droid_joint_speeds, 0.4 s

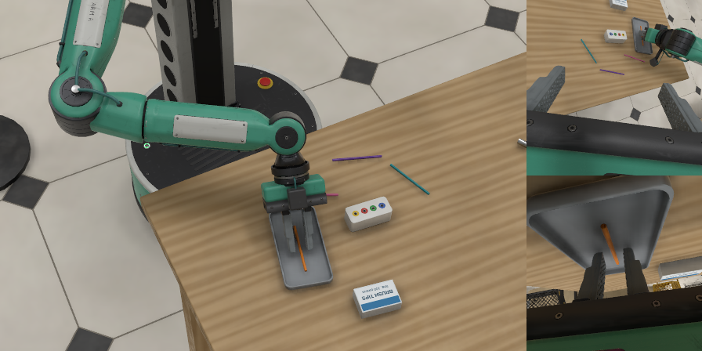R joints 68 44 -80 95 -147 77 -98, 726 -292 22, 60 -27 -76, 42 91 1, 22. L joints 56 36 -24 124 -108 90 36, 556 133 317, 50 -62 -61, -56 -76 31, 110. Torso joints 619. Camera 1392 -846 1394, -49 34 -80, 58 81 0

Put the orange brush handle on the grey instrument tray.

[0.05, 0.01, 0.02, 0.02, 0.10, 0.06, -0.05, 0.80, 0.00, 0.00, 0.00, 0.00, 0.00, 0.00, 0.00, 0.00, 0.000]
